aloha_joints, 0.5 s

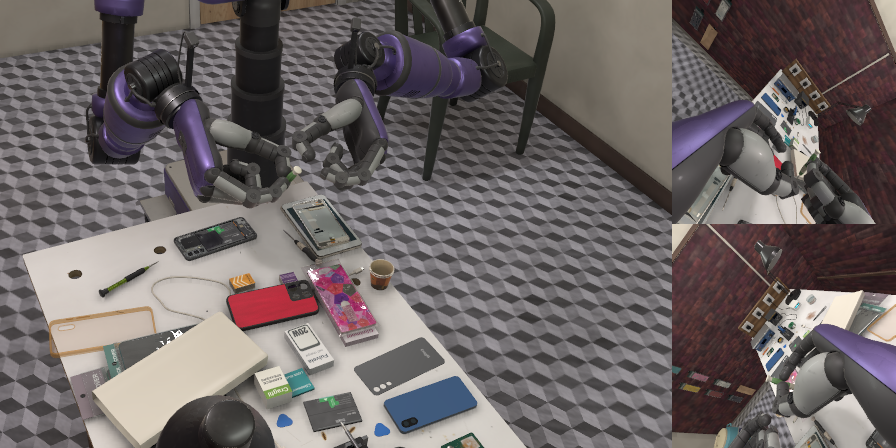R joints 14 11 7 133 29 -76 87, 763 -290 236, 53 81 -25, 74 -59 -31, 0, tips 27 66 195, 32 95 198, 11 79 109, -18 75 98, -39 74 89. L joints 50 13 -66 115 0 -64 148, 726 -217 221, 30 -94 -18, -88 -35 33, 10, tips 29 -56 196, 30 -109 198, 11 -76 130, -17 -70 116, -37 -68 105. Torso joints 397. Camera 1810 -852 1126, -65 42 -64, 48 87 8
[0.864, 0.227, -1.153, 1.999, -0.001, -1.123, 2.589, 0.06, 0.029, -0.056, 0.196, 0.030, -0.109, 0.198, 0.011, -0.076, 0.130, -0.017, -0.070, 0.116, -0.037, -0.068, 0.105, 0.244, 0.193, 0.119, 2.313, 0.515, -1.322, 1.520, 0.00, 0.027, 0.066, 0.195, 0.032, 0.095, 0.198, 0.011, 0.079, 0.109, -0.018, 0.075, 0.098, -0.039, 0.074, 0.089, 0.397]

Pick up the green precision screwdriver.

[0.863, 0.216, -1.153, 1.986, -0.007, -1.124, 2.589, 0.06, 0.029, -0.056, 0.196, 0.030, -0.108, 0.198, 0.011, -0.076, 0.130, -0.017, -0.071, 0.116, -0.038, -0.068, 0.105, 0.213, 0.189, 0.102, 2.320, 0.511, -1.239, 1.581, 0.00, 0.028, 0.072, 0.193, 0.033, 0.090, 0.195, 0.011, 0.079, 0.109, -0.018, 0.075, 0.098, -0.038, 0.073, 0.089, 0.397]
